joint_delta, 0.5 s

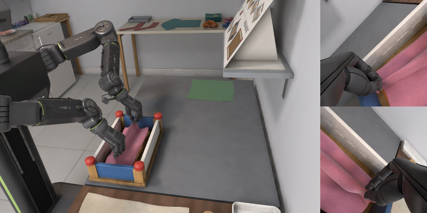R joints 113 31 -126 114 62 -56 93, 510 -90 92, -9 0 -100, 100 4 -8, 0, tips 13 29 105, 18 40 105, 5 41 105, -10 39 102, -24 40 92. L joints 111 35 -125 116 57 -59 94, 514 106 93, -3 -1 -100, -100 2 3, 0, tips 13 -33 105, 19 -42 105, 4 -42 105, -10 -38 102, -24 -40 92. Torso joints 643. Base. Camera 871 -741 713, -23 82 -52, 97 23 -7

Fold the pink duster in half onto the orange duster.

R486508496537483487532500t504531485i498483491m499491495r500500500l500501500 L480508495540464481540500t504469483i496517491m500508495r500499500l500499500
